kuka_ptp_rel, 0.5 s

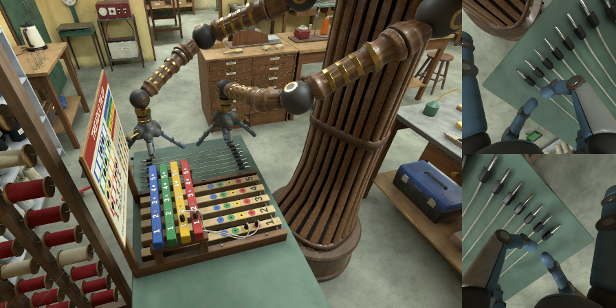R joints 61 67 -106 66 78 -65 126, 705 -529 40, 3 6 -100, -44 -90 -7, 14, tips 0 -17 163, 146 0 158, 0 17 163, -146 0 158. L joints -30 58 -90 65 58 -81 -17, 375 -368 40, 3 7 -100, 44 90 7, 14, tips 0 17 163, 146 0 158, 0 -17 163, -145 0 158. Torso joints 501. Base. Camera 1078 470 853, -51 -58 -63, -75 66 -1

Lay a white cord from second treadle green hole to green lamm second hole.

R: PTP_REL {A1 -0.49, A2 -1.14, A3 0.10, A4 -1.69, A5 -0.43, A6 0.69, A7 -0.92}
R: GRIP(14.4)
L: PTP_REL {A1 -0.86, A2 -0.70, A3 0.08, A4 -1.90, A5 -0.29, A6 1.13, A7 -1.18}
L: GRIP(14.5)
